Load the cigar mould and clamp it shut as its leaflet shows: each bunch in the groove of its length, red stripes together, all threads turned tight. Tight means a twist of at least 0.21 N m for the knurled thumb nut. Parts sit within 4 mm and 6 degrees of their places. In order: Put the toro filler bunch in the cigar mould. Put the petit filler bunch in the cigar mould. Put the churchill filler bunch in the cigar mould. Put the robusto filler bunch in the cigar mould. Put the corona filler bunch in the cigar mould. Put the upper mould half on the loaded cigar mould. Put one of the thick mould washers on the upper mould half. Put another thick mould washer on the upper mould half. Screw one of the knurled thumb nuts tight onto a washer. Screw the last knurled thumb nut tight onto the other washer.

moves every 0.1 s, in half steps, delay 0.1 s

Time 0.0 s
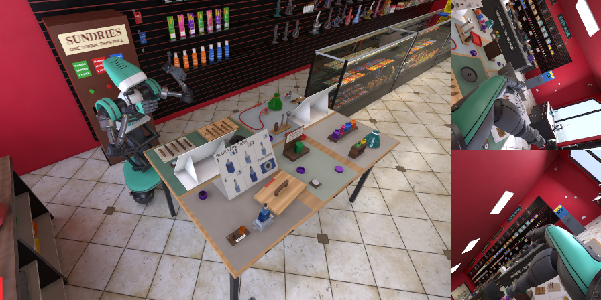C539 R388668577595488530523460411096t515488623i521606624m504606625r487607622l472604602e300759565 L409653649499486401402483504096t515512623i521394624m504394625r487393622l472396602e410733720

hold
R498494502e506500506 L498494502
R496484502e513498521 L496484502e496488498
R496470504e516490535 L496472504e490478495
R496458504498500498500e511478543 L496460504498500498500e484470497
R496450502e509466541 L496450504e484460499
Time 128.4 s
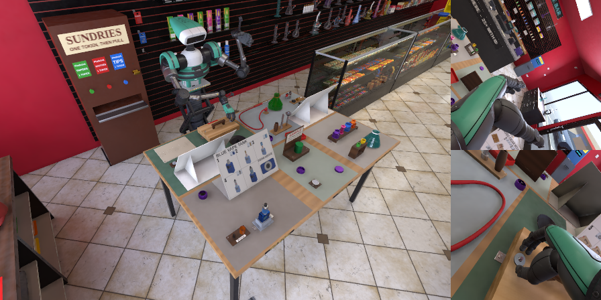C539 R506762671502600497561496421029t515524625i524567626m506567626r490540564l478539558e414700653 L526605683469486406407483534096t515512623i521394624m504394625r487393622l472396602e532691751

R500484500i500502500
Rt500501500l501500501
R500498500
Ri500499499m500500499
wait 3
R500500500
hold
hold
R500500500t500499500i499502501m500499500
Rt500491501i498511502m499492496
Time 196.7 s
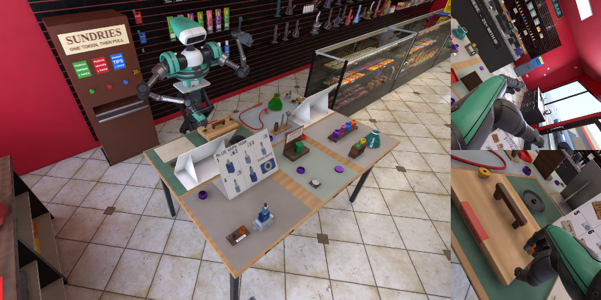C539 R448760642500600500592500461024t515520624i515574625m506544574r490540566l478539560e344687648 L526605683469486406407483534096t515512623i521394624m504394625r487393622l472396602e532691751

R518490471502458500500
R525496462502460500500
R525498460502460500500
R521500465500458500500
R514504477500458498500
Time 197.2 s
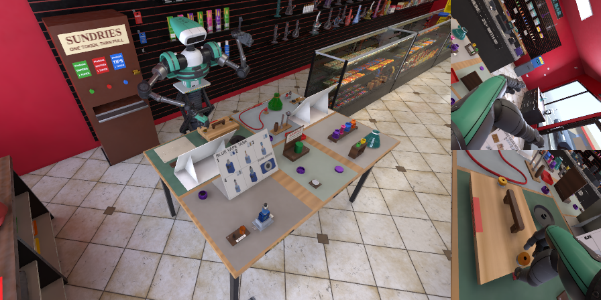C539 R452758635499600501600501493025t515520624i515574625m506544574r490540566l478539560e349683644 L526605683469486406407483533096t515512623i521394624m504394625r487393622l472396602e532691751

R507508486500458498500
R504512494500460498500
R502512498500460500500
R500512500500458500500
R500512502500458500500
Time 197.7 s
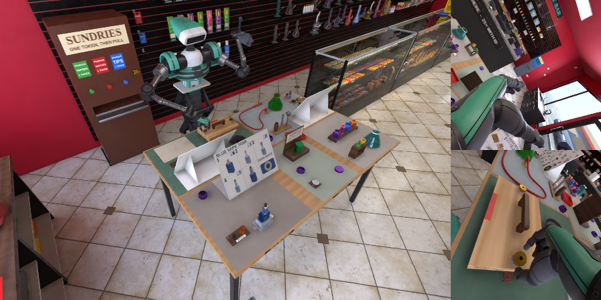C539 R454760631500600501595500532025t515520624i515574625m506544574r490540566l478539560e355685642 L526605683469486406407483534096t515512623i521394624m504394625r487393622l472396602e532691751

R500512502500458500500
R500510500500460500500
R500508500500460500500
R500504500500468500500
hold
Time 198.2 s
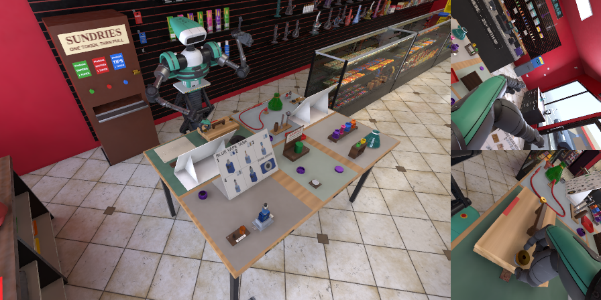C539 R454763632500600500577500564025t515520624i515574625m506544574r490540566l478539560e363689641 L526605683469486406407483533096t515512623i521394624m504394625r487393622l472396602e532691751

R500500500500496500500
R498500500
Rt500506500i500494500
Rt500512500i500489500
Ri500488500
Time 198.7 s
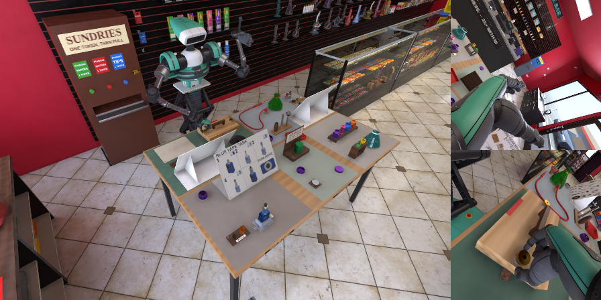C539 R454763632500600501574500567021t515522624i515572626m506544574r490540566l478539560e364690640 L525605683469486406407483534096t515512623i521394624m504394625r487393622l472396602e532691751

Rt501509498i501492498m500500499l501500499
Rt502519494i503481493m500500497r500500497l501501497
Rt503530488i505471487
Rt503531487i504470486m500500497r500500497
Rt503531487i505469487m500500497r500500497l501500498
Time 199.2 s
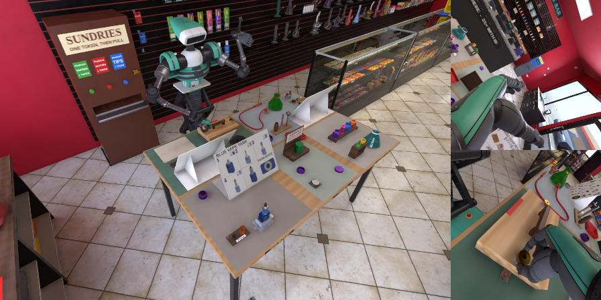C539 R454763632500600501574500567011t515529624i515566625m507544572r490540563l479540557e364690640 L526605683469486406407483534096t515512623i521394624m504394625r487393622l472396602e532691751

Rt504533486i506467486m500500497l501500498
R500498502i502467485m500500497r500500497l500500498
Rm500500497r500500497l500500498
Rt506531487i505469487m500500497l500500498
R500498500500506500500t506528489i504472489m500500497r500501497l500501498
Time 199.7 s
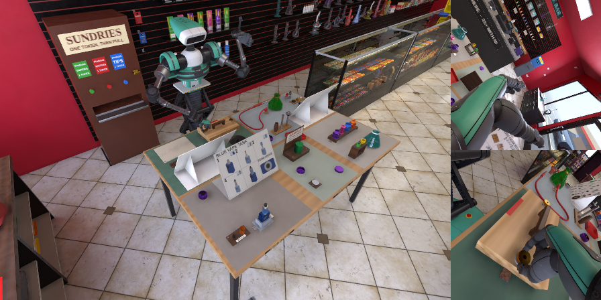C539 R454763632500600501574500567010t514530624i516565625m507544568r490540560l479540555e364690640 L525605683469486406407483534096t515512623i521394624m504394625r487393622l472396602e532691751

R500498500500520500500t505527489i503473489m500500497l500501498
R500498498498532500500t504526490i505474490
R500498500500538500500t503525491i505475491m500501498r500501499l500501498e472484502
R500498500500540500500t502524491i504476491
R500500500500540500500i503475490r500501499
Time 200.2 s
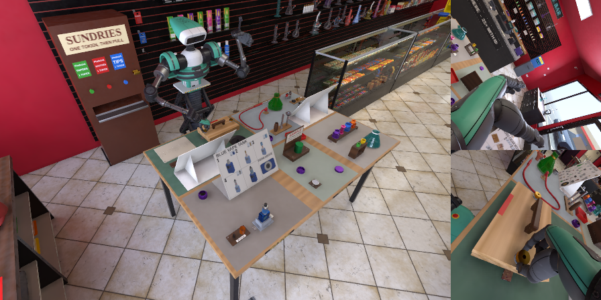C539 R454763631500600500587500549011t515529624i518566625m507545563r490541557l478541551e360688641 L525605683469486406407483534096t515512623i521394624m504394625r487393622l472396602e532691751

R500498500500540500500t504525491i502474490r500501499
R500498500500540500500
R500498500500540500500t504528489i502472488
R498498500498540500500i504473489r499501500
R498500500500540500500t504528489
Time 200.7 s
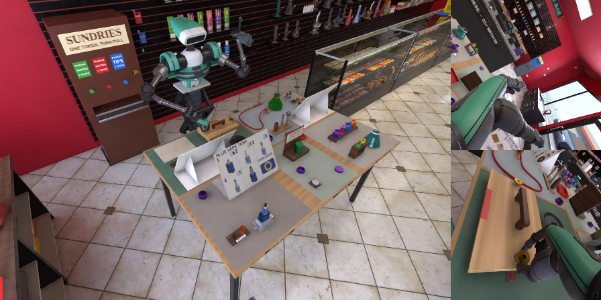C539 R454763631500600500599500515010t514530624i525565626m507545563r490542556l478541551e355686642 L526605683469486406407483534096t515512623i521394624m504394625r487393622l472396602e532691751

R500498506500540500500t509531487i492470485
R500496504500540500500t514531486i491470484
R500498502500540500500t517531486i493468483
R500498498500540500500t517532486i499469485
R498498498500540500500t514531487i502471488
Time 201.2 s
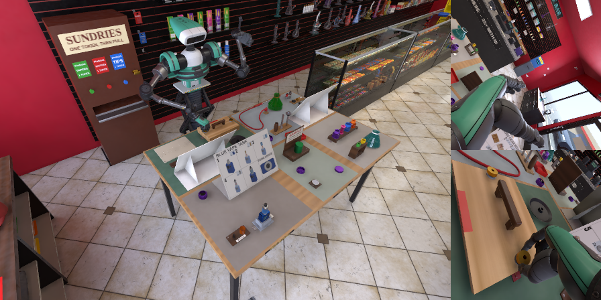C539 R454763632500600501598500480011t513529624i518565625m507545563r489543556l478542551e351686644 L526605683469486406407483534096t515512623i521394624m504394625r487393622l472396602e532691751

R498498500500540500500t511529488i502474489
R498498502500540502500t510527490i502476491
R500498500498538502500t508524491i502478492
R500500500500496500500
hold
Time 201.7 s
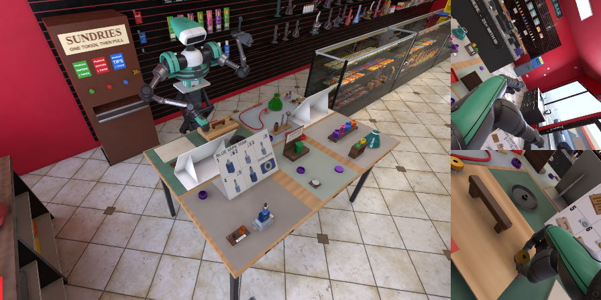C539 R454763632500600500587500451011t516529624i516566625m507545563r489543556l478542551e351690646 L526605683469486406407483534096t515512623i521394624m504394625r487393622l472396602e532691751

Ri503479493
hold
R500498502500502500500
Rt506524492i504478492
R500498500500510500500
R500498502500520500500
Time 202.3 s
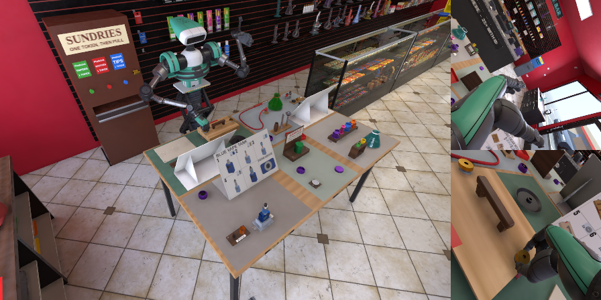C539 R454763631500600501591500459011t518529624i515566625m507545563r489543556l478541551e350689645 L526605683469486406407483534096t515512623i521394624m504394625r487393622l472396602e532691751

R500498502500526500500
R500498502500526500500
R500498502498518500500
Rt508525491i502477491
R498498500500504500500
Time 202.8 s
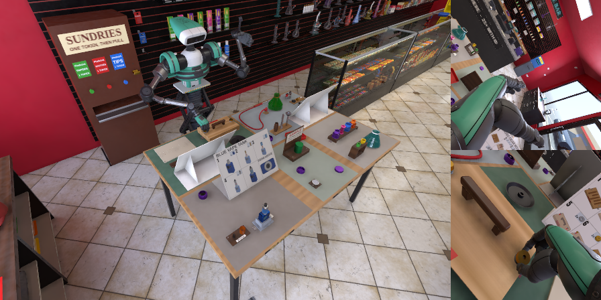C539 R454763632501600500583500444011t514529624i516566625m507545563r489543556l478542551e351691646 L526605683469486406407483534096t515512623i521394624m504394625r487393622l472396602e532691751

hold
hold
R498498500500508500500
R498498500500516500500
R498498500500522500500t510526491
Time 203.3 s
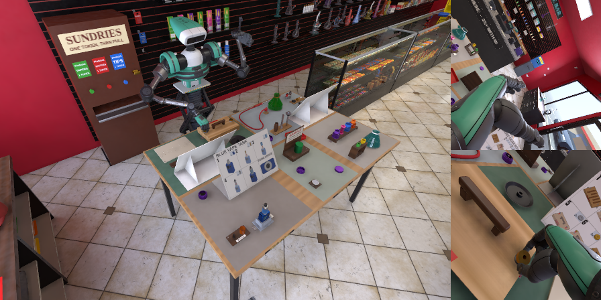C539 R454763632501600501581500442011t514529624i515566625m507545563r489543556l478542551e351692646 L526605683469486406407483534096t515512623i521394624m504394625r487393622l472396602e532691751

R498498500500524502500
R498498500500518502500
hold
hold
Rt510522492i503480493
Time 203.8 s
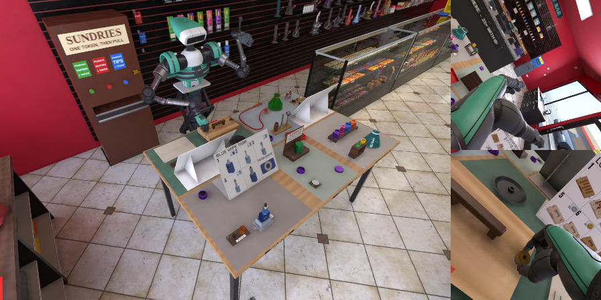C539 R454763632500600501573500431012t513529624i515566625m507545563r489543556l478542551e352694647 L526605683469486406407483534096t515512623i521394624m504394625r487393622l472396602e532691751

Rt504509498i501491498
Rt500499500i500501500
Ri500501500
Rt501498500i500501500
Rt501498500i500501500
Rt501495500i500503500m500500501
Rt501493500i500506500m500499505r500500503l500499501
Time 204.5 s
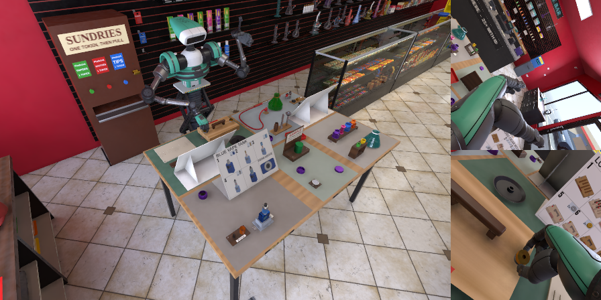C539 R454763632500600501572500431016t513526624i515569626m507545563r489543556l478542551e352694647 L526605683469486406407483534096t515512623i521394624m504394625r487393622l472396602e532691751

Rm500498507r500498506l501498505
Rt501497500i500502500m500498508r500499504l501499504
R500500500i500499500m500500506r500498506l501499506
Rt501500500m500500504
Rl500499504
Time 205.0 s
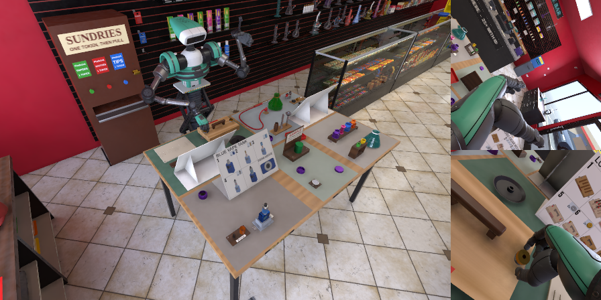C539 R454763632500600501572500431023t514520624i515574626m507543572r490542561l479540555e352694647 L526605683469486406407483534096t515512623i521394624m504394625r487393622l472396602e532691751

Rr500500502l500500502
Rm499500501
hold
R500494500
R500488500t500499500i500501500
R496476498498500500500t500493500i500507500
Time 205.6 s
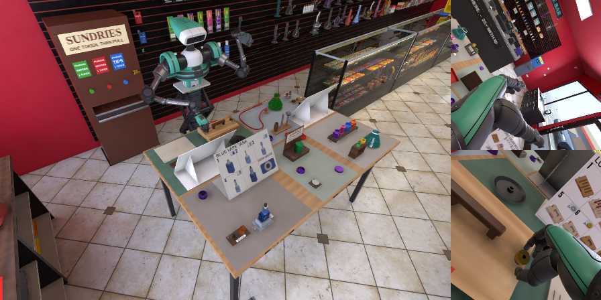C539 R454762632500600501572500431023t515520624i515573626m506543574r490541566l478539559e352694647 L526605683469486406407483534096t515512623i521394624m504394625r487393622l472396602e532691751

R492466495498500498500t500489500i500511500
R481456487494498498500
R470450474488496495500
R453450461482496493500
R439454450481494491500
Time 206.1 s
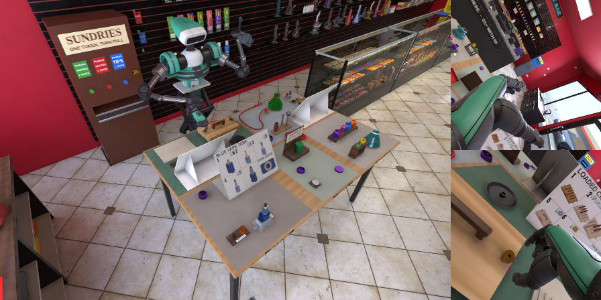C539 R449752628503600494573494432039t515509624i515584626m506543574r490541566l478539559e347689647 L526605683469486406407483534096t515512623i521394624m504394625r487393622l472396602e532691751

R430458443477492488500
R428460441475490488500
R434466447477492490500
R443470454480494493500
R460478467486496493500
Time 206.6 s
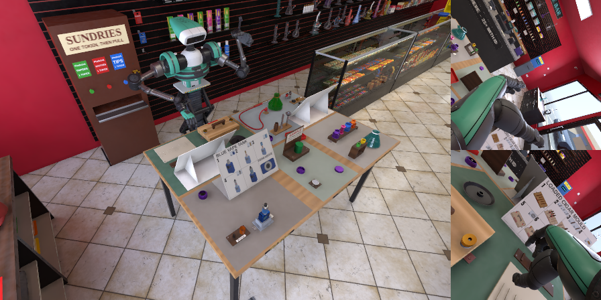C539 R433742613513596475576474440040t515509624i515584626m506543574r490541566l478539559e331671653 L525605683469486406407483534096t515512623i521394624m504394625r487393622l472396602e532691751

R473486478492496495500
R487494489496498498500
hold
hold
hold
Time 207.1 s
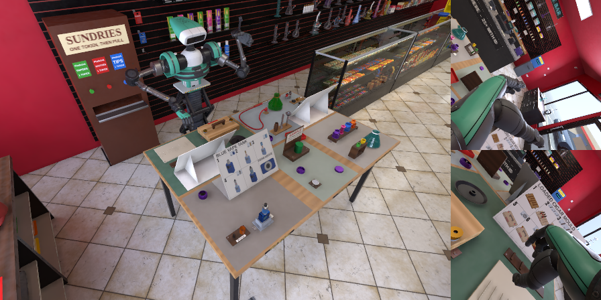C539 R428739609516594470577469444040t515509624i515584626m506543574r490541566l478539559e327664656 L526605683469486406407483534096t515512623i521394624m504394625r487393622l472396602e532691751

hold
hold
hold
hold
hold
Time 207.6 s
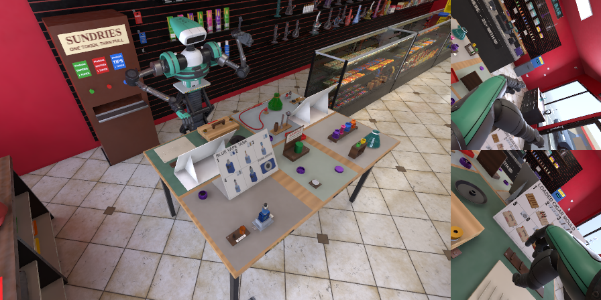C539 R428740609516594470576469443040t515509624i515584626m506543574r490541566l478539559e327664656 L526605683469486406407483534096t515512623i521394624m504394625r487393622l472396602e532691751

hold
hold
hold
hold
hold
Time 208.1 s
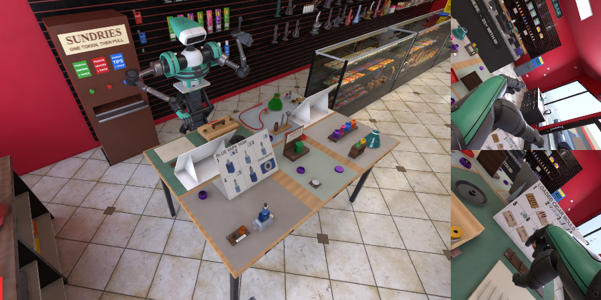C539 R428740609516594470576469443040t515509624i515584626m506543574r490541566l478539559e327664656 L526605683469486406407483534096t515512623i521394624m504394625r487393622l472396602e532691751

done
